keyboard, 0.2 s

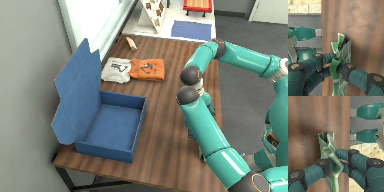R 261 698 552, 40 91 -7, 90 -40 -16, 0, tips 0 -5 141, 12 7 144, -12 7 144. L 239 699 447, 40 91 -8, -90 41 18, 0, tips 0 6 141, 12 -7 144, -12 -6 144. Base. Camera 825, 1 72 70, 100 -1 0

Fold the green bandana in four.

R> a17 f12 w3 l1 L> a17 f12 w3 l1
